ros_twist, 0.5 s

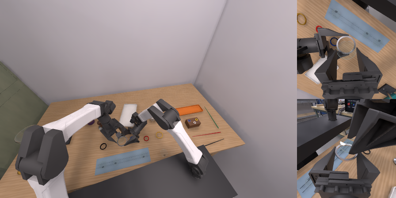R 330 57 881, -49 83 -26, 87 49 -7, 64. L 337 67 912, -16 -16 -97, -54 84 -5, 59. Camera 32 -24 1510, 68 -21 -70, -29 -96 0

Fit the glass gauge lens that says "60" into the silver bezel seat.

right_twist: {linear: {x: 0.000, y: 0.000, z: 0.000}, angular: {x: 0.00, y: 0.00, z: 0.00}}
right_gripper: {position: 0.054}
left_twist: {linear: {x: -0.014, y: -0.007, z: -0.024}, angular: {x: 0.00, y: 0.01, z: 0.00}}
left_gripper: {position: 0.056}
